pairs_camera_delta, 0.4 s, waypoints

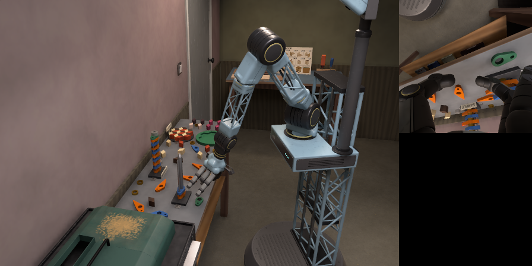R 50 248 1708, -25 79 56, -66 28 -70, 41, tips 0 -33 157, 30 123 158, 0 31 160, -30 125 157. Base. Camera 1017, -2 -90 -43

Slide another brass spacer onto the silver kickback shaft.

position x=+0 y=-26 z=+109 rotation rx=-8.9 ry=+5.5 rz=-9.9 thumb thumb_x=+0 thumb_y=+0 thumb_z=+0 index index_x=+0 index_y=+2 index_z=-2 middle middle_x=+0 middle_y=-1 middle_z=+0 ring ring_x=+0 ring_y=+0 ring_z=+0 | base forward=+0 left=+0 turn_left=+0.0
